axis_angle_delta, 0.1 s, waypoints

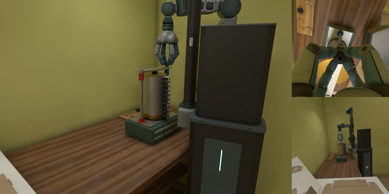R 126 340 374, 0 0 -100, -73 -69 0, 26, tips 0 -23 157, 23 0 158, 0 22 158, -23 0 158. Base. Camera -922 -41 478, 87 42 -26, 43 -90 0

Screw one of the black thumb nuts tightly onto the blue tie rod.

position: 0.1 0.0 0.0; rotation: 0.00 0.00 -1.00 28.5; gripper: 0.9; thumb: 0.0 1.8 -0.8; index: -2.4 0.0 -1.4; middle: 0.0 -2.5 -1.4; ring: 2.4 0.0 -1.4
base: 0.0 0.0 0.0
